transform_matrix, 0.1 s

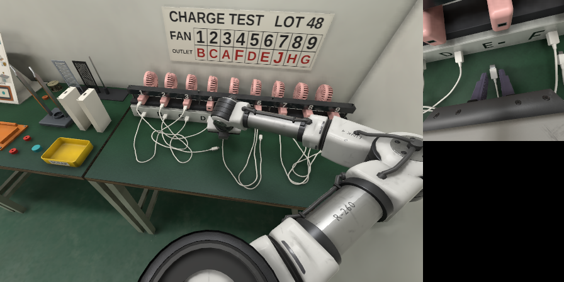R 755 -70 807, 49 -6 -87, -14 -99 -1, 25. Base. Camera 248 -3 1338, 66 -2 -75, -4 -100 0
matrix: 0.860 -0.142 0.491 0.755 -0.126 -0.990 -0.064 -0.070 0.495 -0.007 -0.869 0.807; gripper: 0.025
base: 0.000 0.000 0.000

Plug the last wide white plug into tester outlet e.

matrix: 0.859 -0.142 0.492 0.758 -0.126 -0.990 -0.065 -0.070 0.497 -0.007 -0.868 0.794
